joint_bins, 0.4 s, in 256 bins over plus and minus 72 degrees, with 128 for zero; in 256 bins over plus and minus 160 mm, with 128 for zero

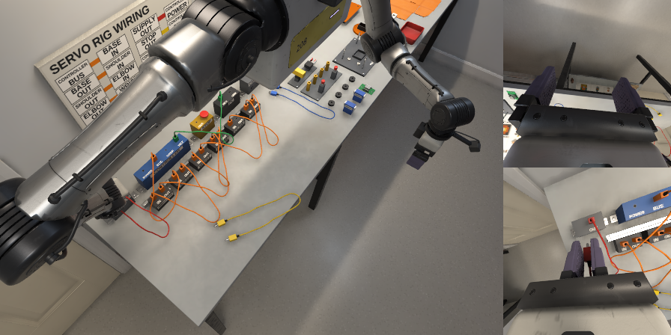R joints -5 86 -111 112 19 -19 81, -209 -471 955, -54 12 -83, 16 99 4, 15. L joints 11 25 -32 104 27 -99 36, 403 198 944, 0 0 -100, 0 -100 0, 94. Torso joints 571. Base. Camera 339 -540 1760, -32 40 -86, 79 61 0

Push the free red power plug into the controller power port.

91 121 151 138 61 104 181 0 128 128 128 128 128 128 128 255 128 128 128 128
